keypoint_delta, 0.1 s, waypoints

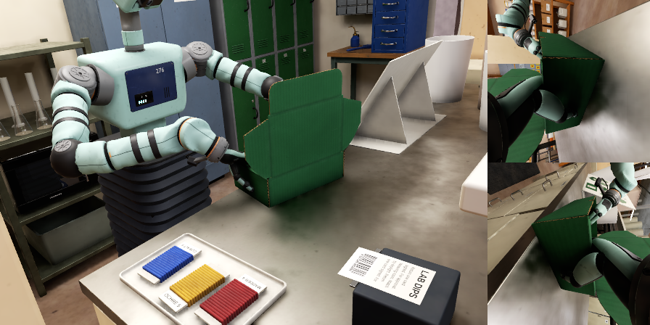R -15 428 837, 33 84 -43, 85 -6 53, 4, tips 9 32 102, 17 48 103, 3 49 104. L 183 427 961, 31 79 -53, 83 5 56, 3, tips 9 -30 104, 16 -45 103, 5 -46 104. Base. Camera 456, -4 39 92, 100 9 0

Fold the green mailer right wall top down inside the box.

R493496464518499511507499511t505521491i500488495m501493497 L472498485510499508520499509t507473487i501513494m499508496 B500500500
